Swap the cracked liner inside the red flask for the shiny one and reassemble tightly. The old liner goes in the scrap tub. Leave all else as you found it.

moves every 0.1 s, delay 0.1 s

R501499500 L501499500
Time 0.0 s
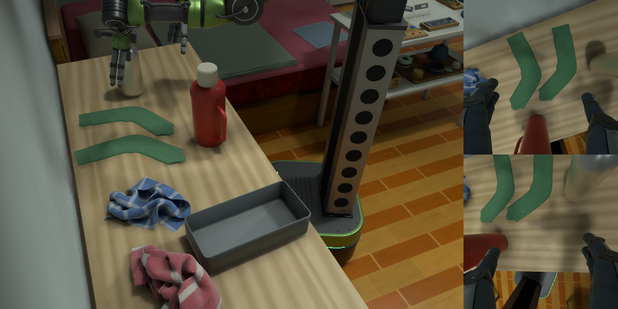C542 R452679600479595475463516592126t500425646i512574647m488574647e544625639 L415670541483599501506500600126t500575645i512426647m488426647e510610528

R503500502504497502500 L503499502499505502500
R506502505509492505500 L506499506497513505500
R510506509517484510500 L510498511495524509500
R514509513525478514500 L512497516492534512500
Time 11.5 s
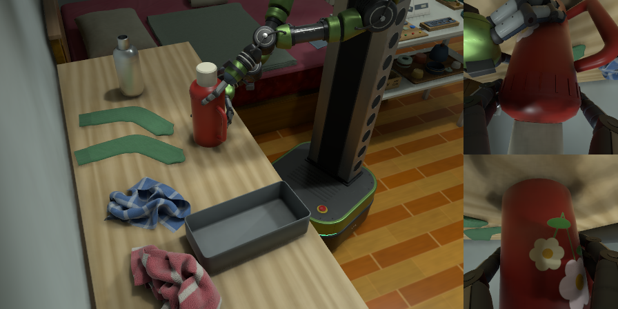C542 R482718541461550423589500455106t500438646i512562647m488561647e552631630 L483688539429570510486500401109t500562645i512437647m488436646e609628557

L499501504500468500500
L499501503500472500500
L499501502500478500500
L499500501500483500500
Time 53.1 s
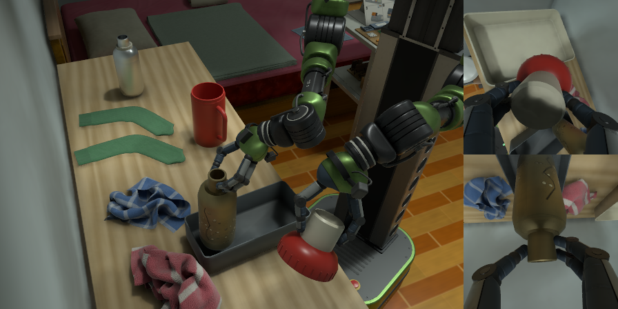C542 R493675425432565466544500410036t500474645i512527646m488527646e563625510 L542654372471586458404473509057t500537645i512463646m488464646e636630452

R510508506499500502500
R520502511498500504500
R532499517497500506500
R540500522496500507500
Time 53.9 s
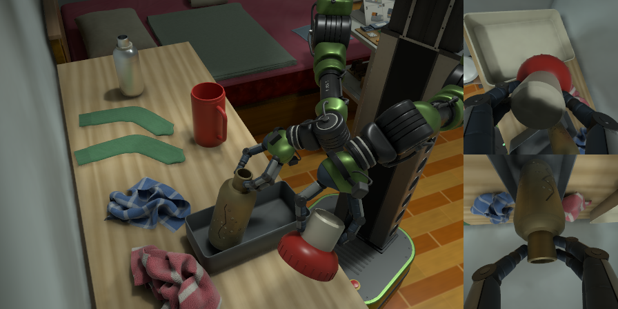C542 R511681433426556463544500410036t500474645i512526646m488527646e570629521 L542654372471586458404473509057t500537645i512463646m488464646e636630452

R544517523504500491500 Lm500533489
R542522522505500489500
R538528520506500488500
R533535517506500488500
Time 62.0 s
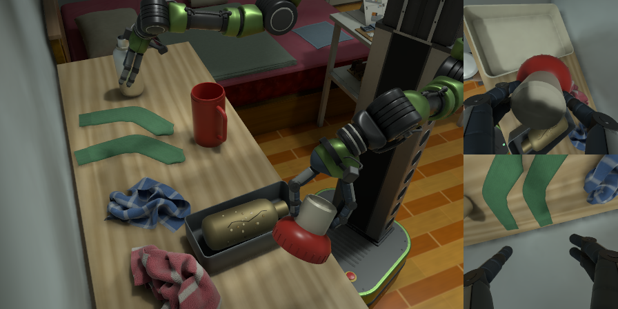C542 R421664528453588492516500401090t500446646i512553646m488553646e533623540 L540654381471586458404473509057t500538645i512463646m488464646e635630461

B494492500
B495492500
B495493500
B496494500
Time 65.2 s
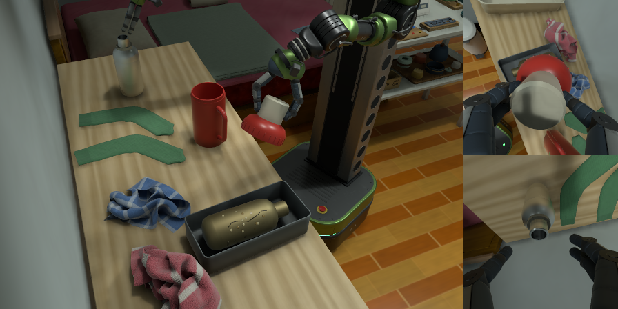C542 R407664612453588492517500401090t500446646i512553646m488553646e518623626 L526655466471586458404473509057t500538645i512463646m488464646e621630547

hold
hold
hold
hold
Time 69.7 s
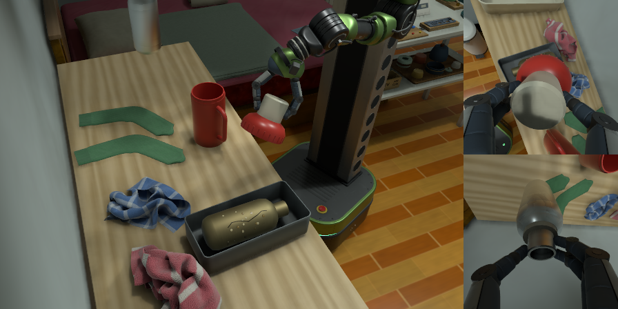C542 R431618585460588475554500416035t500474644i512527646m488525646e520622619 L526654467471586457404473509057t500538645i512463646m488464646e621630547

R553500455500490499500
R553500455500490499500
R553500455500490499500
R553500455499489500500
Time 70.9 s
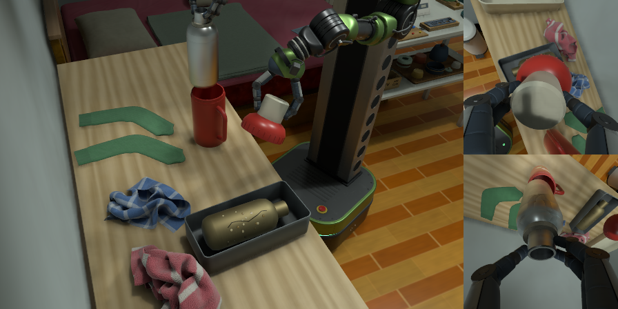C542 R480624541471588463579500439035t500474644i512527646m488525646e542627612 L526655467471586457404473509057t500538645i512463646m488464646e621630547

hold
hold
hold
hold
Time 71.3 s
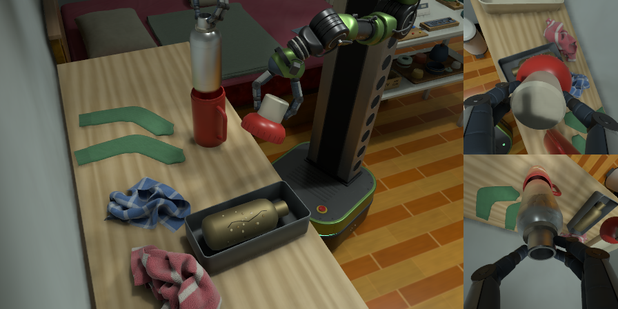C542 R482626540472588462580500440035t500474644i512527646m488525646e543627613 L526654467471586457404473509057t500538645i512463646m488464646e621630547

hold
R501498502
R501498503
hold
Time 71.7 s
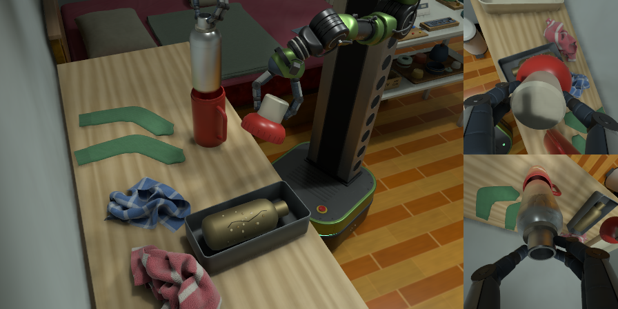C542 R482626540472588462580500440035t500474644i512527646m488525646e543627613 L526655467471586457404473509057t500538645i512463646m488464646e621630547

hold
hold
R502503501
R503507501
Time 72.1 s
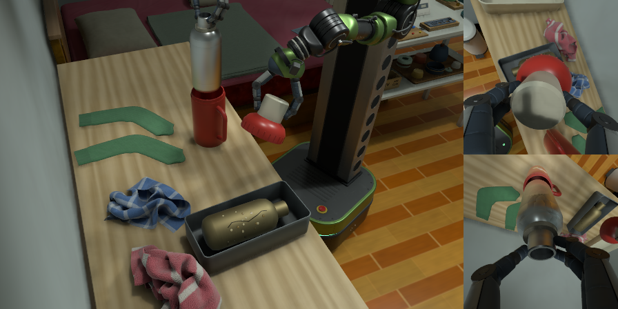C542 R482626540472588462580500440035t500474644i512527646m488525646e543627613 L526654467471586457404473509057t500538645i512463646m488464646e621630547

R503512502
R502514502
R501514502
R501513501
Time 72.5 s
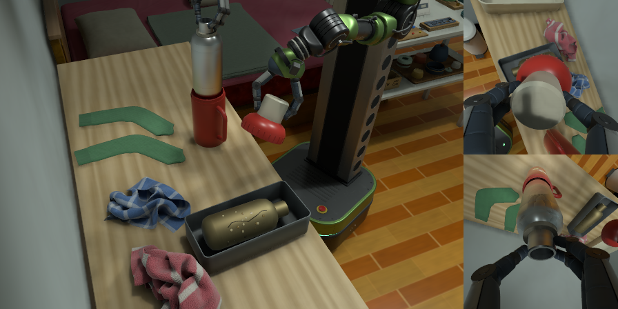C542 R482631540472588462580500440035t500474644i512527646m488525646e545628615 L526654467471586457404473509057t500538645i512463646m488464646e621630547

R501511501t500513497i500486496
R501509501
R501505501
hold
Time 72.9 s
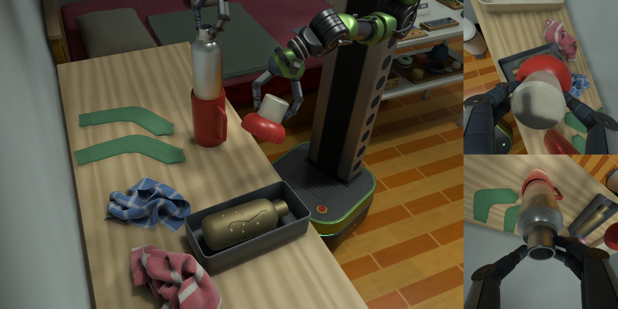C542 R482635540472588462580500440035t500474645i512527646m488525646e546629618 L526655467471586457404473509057t500538645i512463646m488464646e621630547

hold
hold
R500508502
R500518502
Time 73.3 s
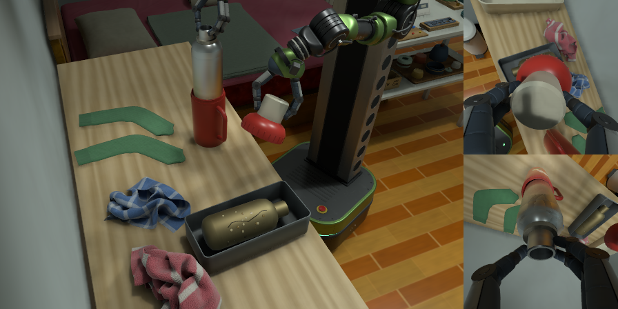C542 R482635540472588462580500440035t500474645i512527646m488525646e546629618 L526654467471586457404473509057t500538645i512463646m488464646e621630547

R499532502
R500539502
R500547502
R501550502
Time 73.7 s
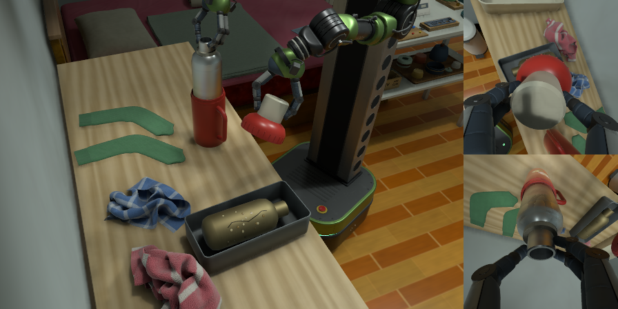C542 R482647540472588462580500440035t500474645i512527646m488525646e548630622 L526654467471586457404473509057t500538645i512463646m488464646e621630547

R501552501
R501551501
R501545501
R501537501
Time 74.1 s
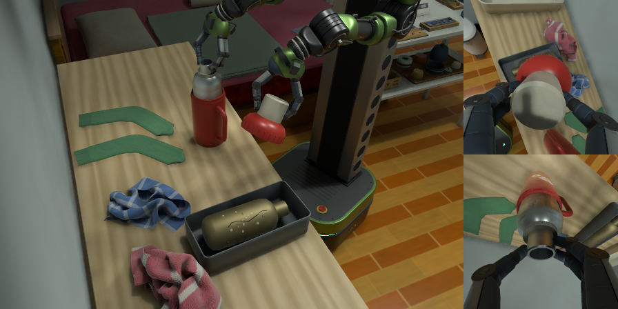C542 R482666540472588462580500440035t500474645i512527646m488525646e550631626 L526654467471586457404473509057t500538645i512463646m488464646e621630547

R501527502
R501518502
hold
R501502501
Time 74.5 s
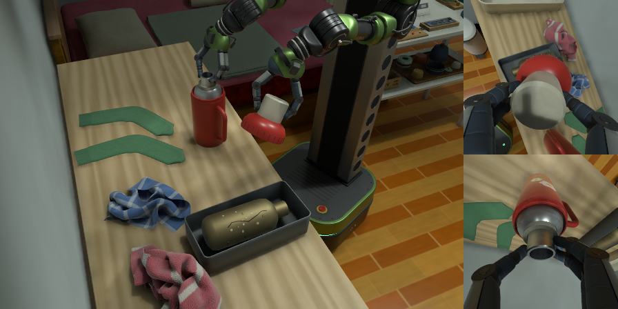C542 R482676540472588462580500440035t500474645i512527646m488525646e551631628 L526654467471586457404473509057t500538645i512463646m488464646e621630547

hold
hold
R501500501t500507498i500493498m500495498 L494498511502500498500
Rt500499500i500500501m500499500 L487496522503500497500
R500500501499500501500t500498500i500501500m500501500 L478494536506500494500
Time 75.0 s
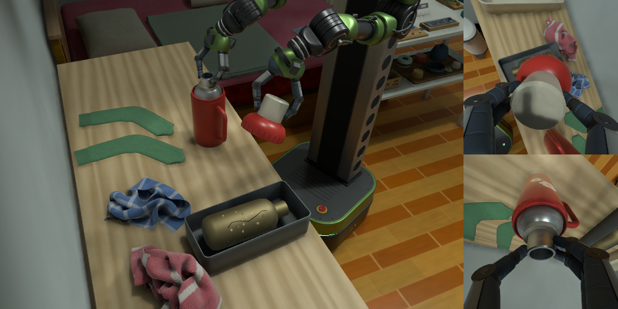C542 R482676540472588462580500440035t500473645i512527646m488525646e551631628 L526655468472586458404473509057t500538645i512463646m488464646e620630547

R501500503498500501500t500498500i500503500m500503500 L472494546507500493500
R507501510495500503500t500497500i500504500m500504500 L467493553509500491500
R513502519492500506500t500492500i500508500m500509500 L465493556509501491500
R522505531488500509500t500484500i500516500m500519500 L464491557510501491500
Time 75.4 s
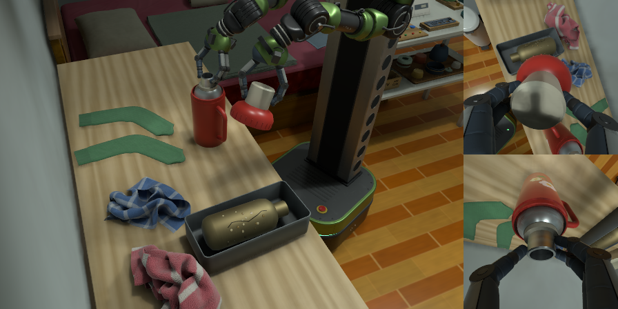C542 R482676541470587460580500440041t500470645i512530646m488528646e552631630 L517653482479591465402480507057t500538645i512463646m488464646e615629547

R528509538485500512500t500478500i500522500m500525500 L465491558510500491500
R529521538482500513500t500475500i500526500m500526500 L465492558510500491500
R524533532481500514500t500474500i500526500m500525500 L465493557510500491500
R515544520481500513500t500477500i500521500m500517501 L464494556510501491500
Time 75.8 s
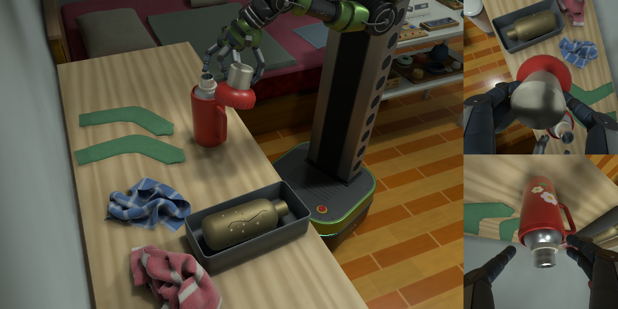C542 R490679552460575447580501440088t500448646i512552647m488553647e561631650 L505651502490597476401491506057t500538645i512463646m488464646e603626547

R508547509483500512500i500513500m500513500 L464495555510501491500
R504540502486500510500 L466497551509500491500
R502529499490499507500i500501500 L470501548509500492500
R501515500494500504500 L474505544508500493500
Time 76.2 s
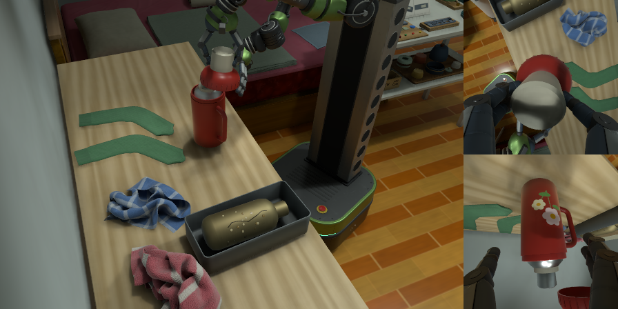C542 R494694557450555434580500440126t500425646i512574647m488573647e563629657 L492649522501599487400502506057t500538645i512463646m488464646e589620548

R502506500 L477507541507500494500
L481507533506500495500
L486506525505500497500
L492504514
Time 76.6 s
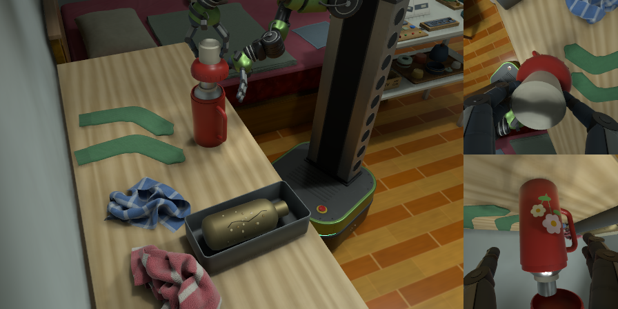C542 R494698556448550431580500440126t500425646i512573647m488574647e562630656 L483652537510599496401510506057t500538645i512463646m488464646e579614551

hold
R501499500
L502499499500500500500
hold
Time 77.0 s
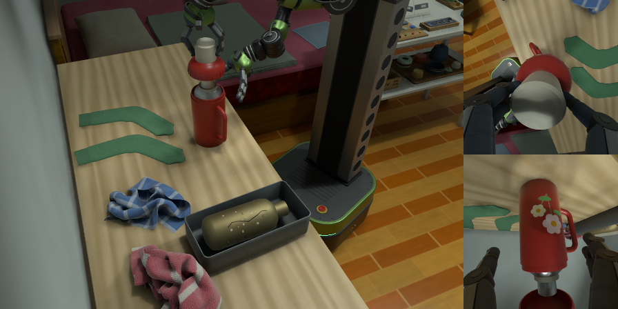C542 R494698556448550431580500440126t500425646i512573647m488574647e562630656 L481653540511599499401511506057t500538645i512463646m488464646e576612551

hold
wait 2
L502498499
R501499499
hold
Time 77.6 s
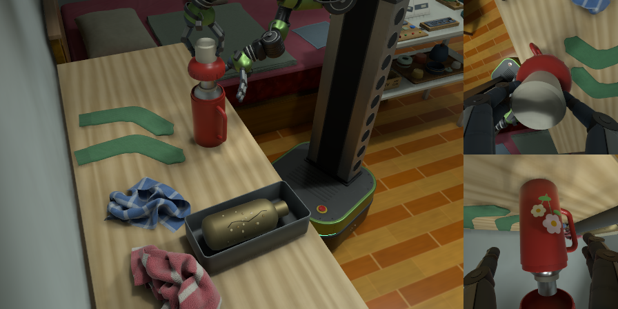C542 R494698556448550431580500440126t500425646i512573647m488574647e562630656 L481653540512599498401512506057t500538645i512463646m488464646e576612551

hold
hold
R497504494 L502505498
R492509487 L502510496
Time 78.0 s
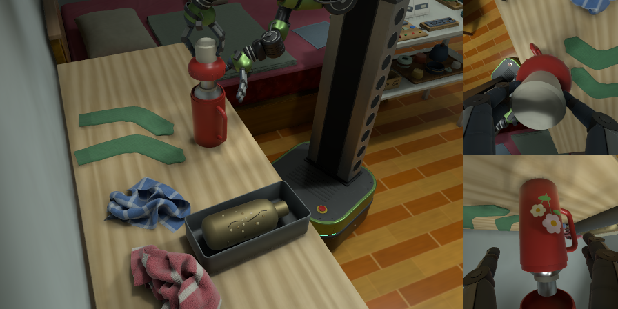C542 R494698556448550431580500440126t500425646i512573647m488574647e562630656 L481653540512599498401512506057t500538645i512463646m488464646e576612551

R486513480 L503518496
R483516476 L502523498
R482517474 L502526499
R482517474 L501524500
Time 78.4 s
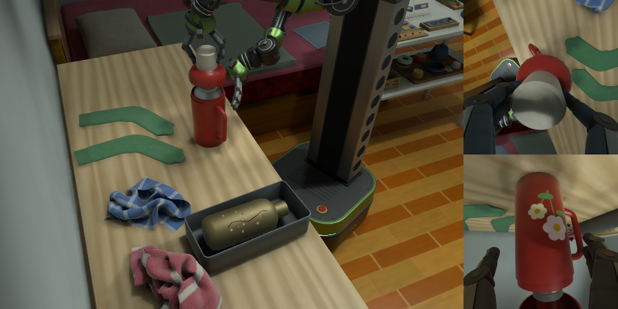C542 R488703549448550431580500440126t500425646i512573647m488574647e560631648 L481660539512599499401512506057t500538645i512463646m488464646e577613551

R485515479 L502520501
R489511484 L502515501
R493507489 L502511501
R496504493 L501507501
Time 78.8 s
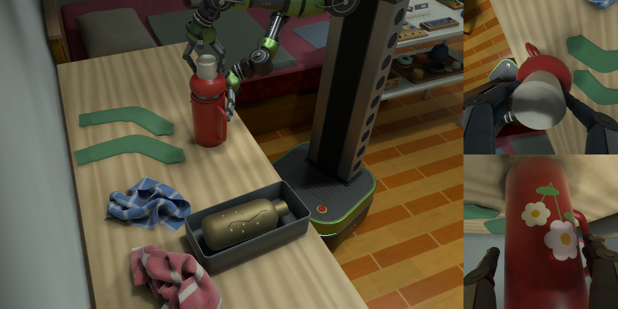C542 R483709542448550431580500440126t500425646i512573647m488574647e555631636 L482667539512599498401512506057t500538645i512463646m488464646e578614551

L501504500t500461488i500533488m500532490
R500500499
hold
hold
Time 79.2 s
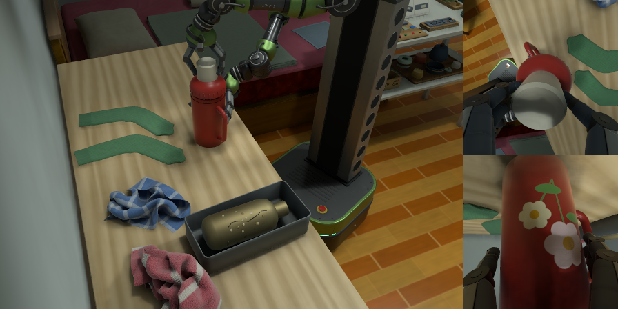C542 R482709541448550431580500440126t500425646i512573647m488574647e554631633 L481669539512599498401512506057t500538645i512464645m488465646e578614551

Rt500504500i500496500m500496500 L500499503
R501498500500501500500t500505500m500495500 L500500504
Ri500496500 L500503504
R501498500500500500500t500504499i500497499m500497499 L501505502
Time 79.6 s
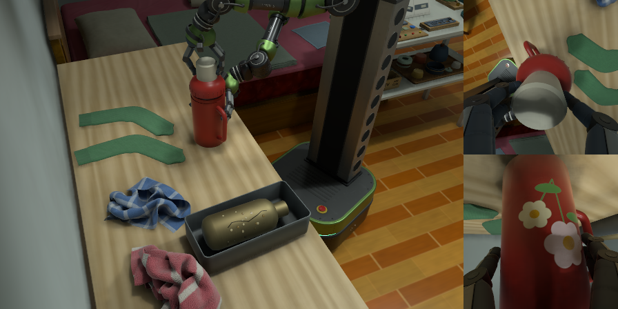C542 R482709541447550431579500439123t500429646i512569647m488569647e554631633 L481669539512599498401512506057t500538645i512464645m488465646e578614551

R502499500500499500500t500504500i500496500m500496500 L501505501
R501499501500498500500t500505500i500496500m500496500 L501504500
Rt500505500i500496500m500496500 L501504500
Rt500505500i500496500m500496500 L501504500
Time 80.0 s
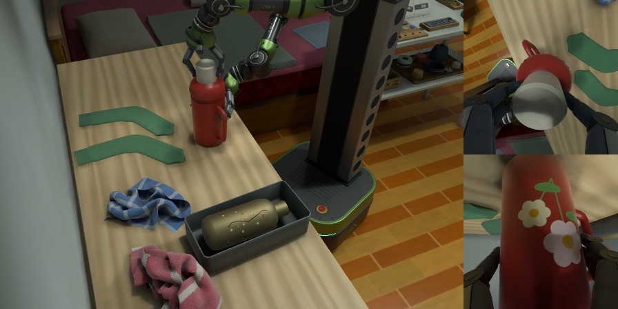C542 R482709540448550431580500440114t500434646i512565647m488565647e554631633 L481671540512599498401512506057t500538645i512464645m488465646e578613551

R501500500500499501500t500504500i500501500m500501500
Rt500515502i500489502m500489502
Rt500532502i500475503m500475503
R501499500t500545498i500463501m500463501
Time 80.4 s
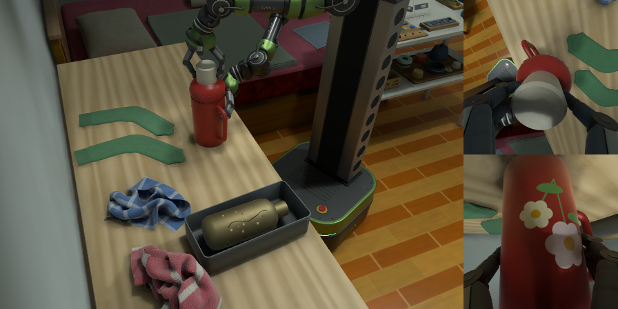C542 R482709541449550430581500441108t500438646i512564647m488564647e554631633 L481672540511599499401511506057t500538645i512464645m488465645e578613551

R501499500500500500500i500463501
Rt500544496i500462500m500462500
hold
L501500501500502500500
L501501502500511501500
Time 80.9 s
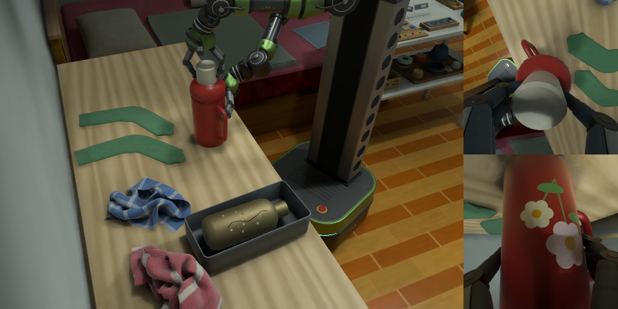C542 R482709540449550430581500441106t500440646i512563647m488563647e554631633 L481672539512599499401512506057t500538645i512464645m488465645e578613551

L502501502500524501500
L502501502500541500500
L502501501500555500500
L502501501500563500500
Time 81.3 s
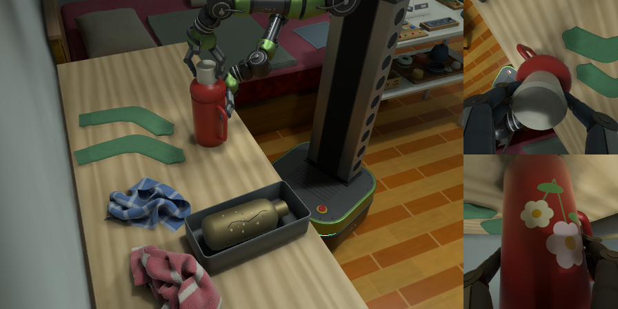C542 R482709541449550430581500441106t500440645i512563647m488563647e554631633 L481672540511599496405511530057t500538645i512464645m488465645e578613550

L503501501500566500500
L503501501500567500500
L503501501501565500500
L503501501501556500500
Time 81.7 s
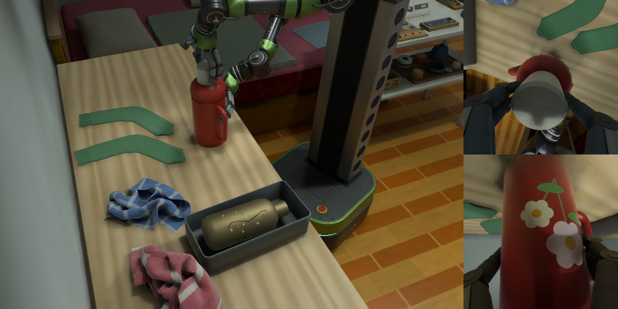C542 R482709540449550430581500441106t500440645i512563647m488563647e554631633 L482672539505599489453512587057t500538645i512464645m488465645e572609547

L502501501501543499500
L502500501500526499500
L502500501500513499500
hold
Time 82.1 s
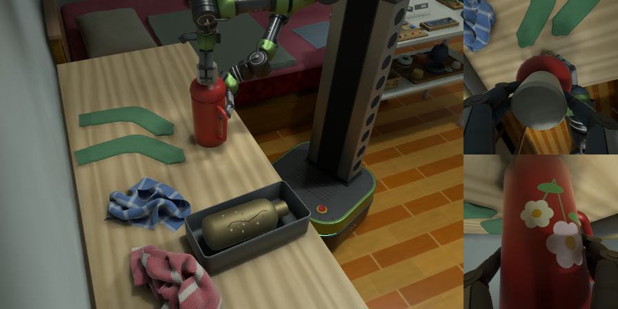C542 R482709540449550430581500441106t500440645i512563647m488563647e554631633 L482672539498599489506511599057t500538645i512464645m488465645e566602545

Lt500460486i500532490m500531490
hold
Lt500469492i500524494m500524494
Lt500489499i500509499m500508499
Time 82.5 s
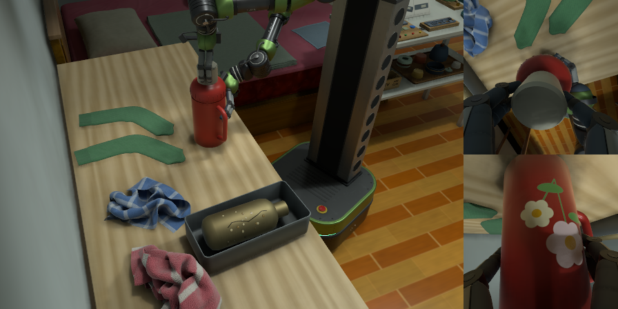C542 R482709540449550430581500441106t500440645i512563647m488563647e554631633 L482672539499599489510511599057t500538645i512464645m488465645e565601545

L501501500500499501500t500501500i500499500m500499500
Lt500502500i500498500m500498500
L502501501500496500500t500503500i500498500m500498500
L501500501499488500500t500504500i500497500m500497500
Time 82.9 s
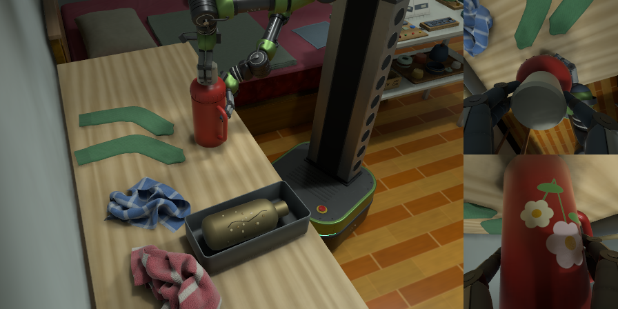C542 R482709540449550430581500441106t500440645i512563647m488563647e554631633 L482672539498599489509511599062t500540645i512461645m488462645e565602545

L501498501498476500500t500509500i500492501m500491501
L499497501497460500500t500506500i500492501m500491501
L499497501497447499500i500495501m500494501
L499498501498439499500m500498500
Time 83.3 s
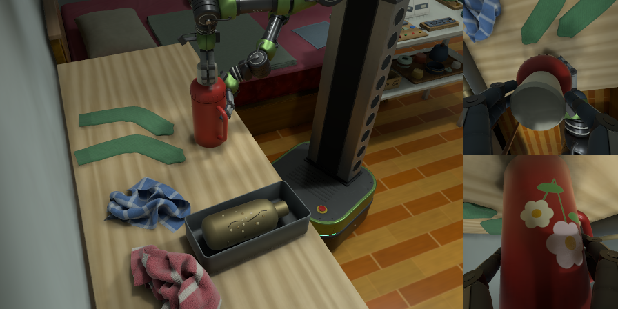C542 R482709540449550430581501441106t500440645i512563647m488563647e554631633 L482672539502599487484513598076t500548645i512454646m488455646e568605546

L499498500498436499500
L499498500498435499500
L499497500499437499500
L499498500499446499500
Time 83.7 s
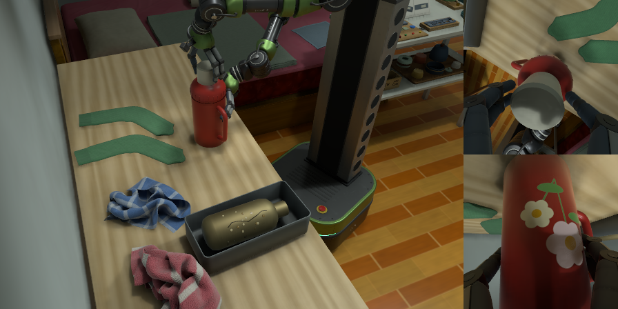C542 R482709540449550430581501441106t500440645i512563647m488563647e554631633 L481672539513599490422517560078t500548645i512453647m488453646e573609549

L500498500500459499500
L500498500500475499500
hold
hold
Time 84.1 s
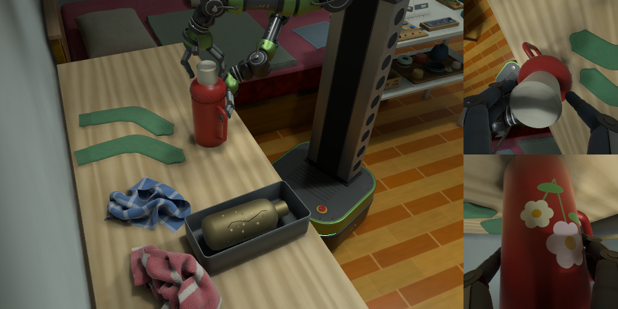C542 R482709540449550430581501441106t500440645i512563647m488563647e554631633 L481672539518598498402518510078t500548645i512453647m488453646e574610551

hold
hold
hold
hold
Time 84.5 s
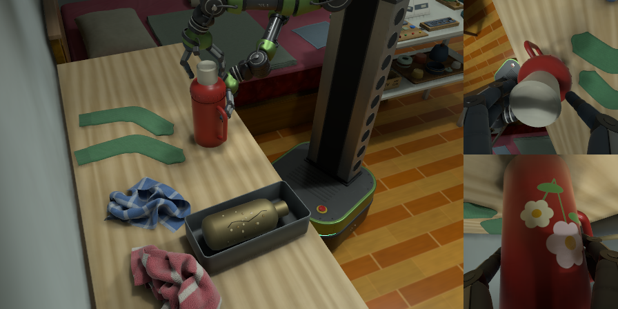C542 R482709540449550430581501441106t500440645i512563647m488563647e554631633 L480671539519598499402519507078t500548645i512453647m488453646e573610551

L503500501
hold
hold
hold
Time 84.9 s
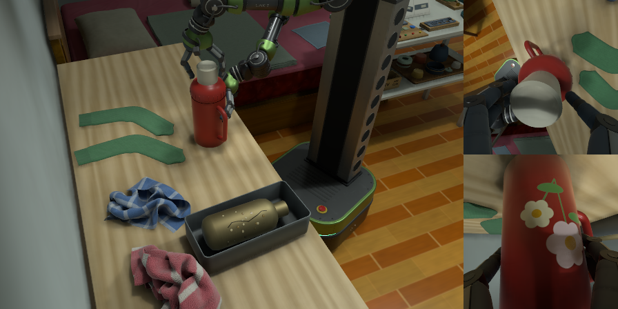C542 R482709540449550430581501441106t500440645i512563647m488563647e554631633 L481672539519598499402519508078t500548645i512453647m488453646e574610551

Lt500495500i500504500m500505500
L501499500500501500500t500488500i500512500m500512500
Lt500488500i500512500m500512500
L501499500500504500500t500490500i500512500m500511500
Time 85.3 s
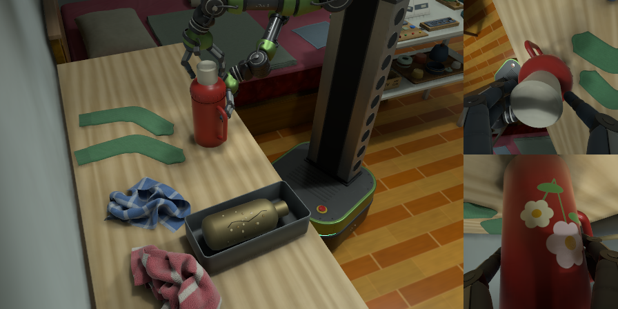C542 R482709540449550430581501441106t500440645i512563647m488563647e554631633 L481672539519598499402519508069t500543645i512457647m488458646e574610551

L502499501500513500500t500491498i500506499m500506499
L502499501500525500500t500476494i500518497m500518497
L502499502500542500500t500462487i500529493m500528493
L502499502500556500500t500462486i500530492m500530492
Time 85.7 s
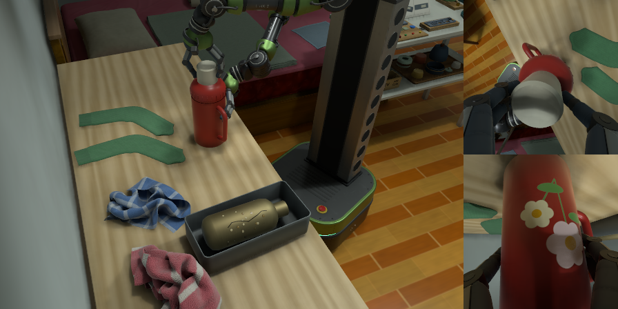C542 R482709540449550430581501441106t500440645i512563647m488563647e554631633 L481672539519598496404519521059t500538645i512461647m488462647e573610550

L503499502500565500500t500460485i500533491m500533491
L503498502500569500500
L503498502500569500500
L503498501500569500500
